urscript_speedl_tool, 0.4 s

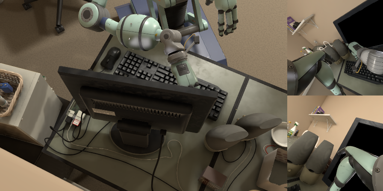R 152 1066 385, 25 80 -54, 16 -58 -80, 92, tips 14 -27 116, 22 120 118, 6 41 64, -10 38 59. L 210 911 604, 0 100 0, -33 0 94, 96, tips 15 12 123, 21 -106 124, 4 -106 125, -13 -107 122. Camera 1240, -2 94 35, 100 2 0

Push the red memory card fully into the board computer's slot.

speedl(in_tool([0.001, 0.002, 0.001, 0.00, 0.00, 0.00]), a=5) # right
rq_move(15) # right
set_thumb([0.000, 0.000, 0.000]) # right
set_index([0.005, -0.020, 0.013]) # right
set_middle([0.000, 0.000, 0.000]) # right
set_ring([0.000, 0.000, 0.000]) # right
speedl(in_tool([0.000, 0.000, 0.000, 0.00, 0.00, 0.00]), a=5) # left
rq_move(0) # left
set_thumb([0.000, 0.000, 0.000]) # left
set_index([0.000, 0.000, 0.000]) # left
set_middle([0.000, 0.000, 0.000]) # left
set_ring([0.000, 0.000, 0.000]) # left
